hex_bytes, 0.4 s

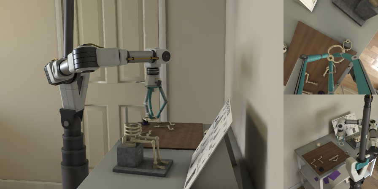R 49 342 1475, 0 100 0, -98 0 22, 19, tips 0 -16 199, 13 8 199, -14 9 199. Camera 485, 0 16 99, 100 3 0

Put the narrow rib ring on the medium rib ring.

B3F90662F8057FE1B1F9F800800800800800800800800800
